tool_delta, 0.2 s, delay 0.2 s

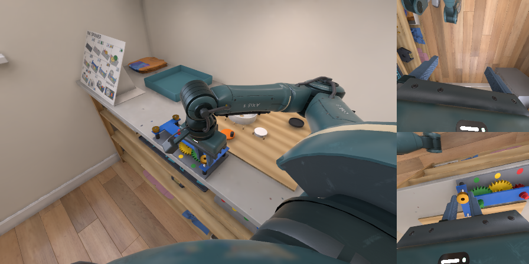R 19 373 304, 9 99 12, -76 -1 65, 26. L -370 306 -31, 0 100 0, -81 0 -59, 110. Base. Head -36 42. Camera 456, 0 67 75, 100 0 0

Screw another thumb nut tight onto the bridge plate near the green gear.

R501499509501501500488 L500500500 B500500500
